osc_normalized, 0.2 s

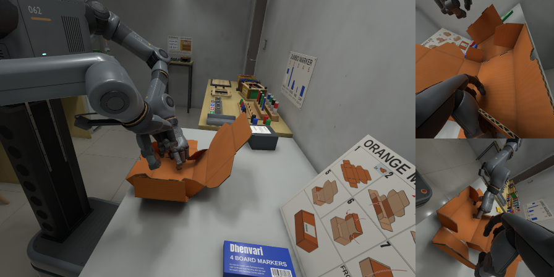R 558 -209 955, 35 -4 -94, -6 100 -7, 21, tips 17 20 108, 26 70 109, 6 44 74, -13 40 66. L 519 -10 806, 8 7 -100, -74 68 -1, 33, tips 17 -13 110, 27 -80 112, 6 -44 75, -13 -40 67. Base. Camera 737 -596 1249, -16 87 -47, 97 22 8

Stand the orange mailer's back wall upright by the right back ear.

[0.091, 0.093, -0.098, -0.113, -0.142, -0.056, 0.61, 0.000, 0.000, 0.000, 0.000, 0.000, 0.000, 0.000, 0.000, 0.000, 0.000, 0.000, 0.000, 0.000, 0.000, 0.000, 0.000, 0.000, 0.000, 0.27, 0.000, 0.000, 0.000, 0.000, 0.000, 0.000, 0.000, 0.000, 0.000, 0.000, 0.000, 0.000, 0.000, 0.000, 0.000]
